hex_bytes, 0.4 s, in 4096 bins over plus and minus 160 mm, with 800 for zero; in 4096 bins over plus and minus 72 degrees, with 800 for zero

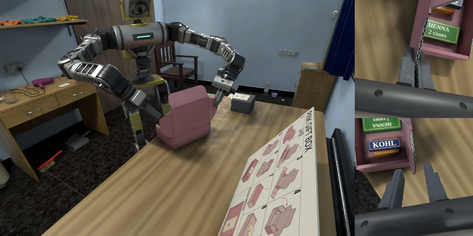R -104 327 614, 59 79 20, 56 -21 -80, 30. L 151 377 772, -46 83 -31, -55 0 83, 2. Base. Camera 528, -3 49 87, 100 6 0

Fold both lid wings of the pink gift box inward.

7C882E9268D17C58BCB9A800800800800800800FEE800800800
